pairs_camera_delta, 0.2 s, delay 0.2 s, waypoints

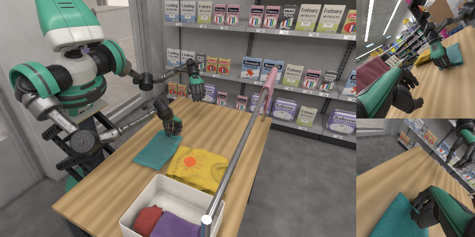R -42 79 1067, -2 88 47, 42 -41 81, 6, tips 15 38 122, 21 58 124, 4 61 124, -12 59 122, -27 60 110. L 91 -107 1164, 7 99 15, -11 -14 98, 33, tips 15 -23 125, 21 -71 125, 4 -71 125, -13 -72 122, -28 -73 110. Base. Camera 666, -2 -84 -55

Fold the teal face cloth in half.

R: position x=+0 y=+0 z=-1 grip=-6 thumb thumb_x=+1 thumb_y=+5 thumb_z=+0 index index_x=+0 index_y=-4 index_z=+0 middle middle_x=+0 middle_y=-3 middle_z=+0 ring ring_x=+0 ring_y=-4 ring_z=+0 little little_x=+0 little_y=-4 little_z=+0 | L: position x=+1 y=+0 z=+0 grip=+1 thumb thumb_x=+0 thumb_y=+0 thumb_z=+0 index index_x=+0 index_y=-1 index_z=+0 middle middle_x=+0 middle_y=+0 middle_z=+0 ring ring_x=+0 ring_y=+0 ring_z=+0 little little_x=+0 little_y=+0 little_z=+0 | base forward=+0 left=+0 turn_left=+0.0
